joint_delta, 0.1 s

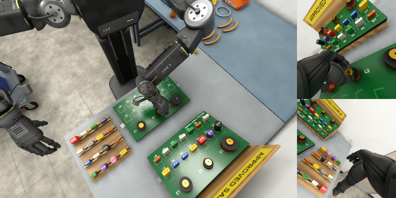R joints 23 101 -20 115 -89 53 -164, 455 -411 245, 0 0 -100, 99 14 0, 81, tips 13 -10 103, 18 89 104, 3 90 105, -11 90 102, -24 88 86. L joints 94 5 -121 92 58 -77 125, 522 -8 44, 0 0 -100, -90 -43 0, 18, tips 13 -22 104, 20 -52 105, 5 -53 105, -9 -35 47, -18 -35 43. Torso joints 743. Base. Camera 658 -136 702, -32 15 -94, 48 88 -2

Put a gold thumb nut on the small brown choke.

Rt500500500 L493498497496494502503485t501486496i499508498m501506498r500500500l500500500
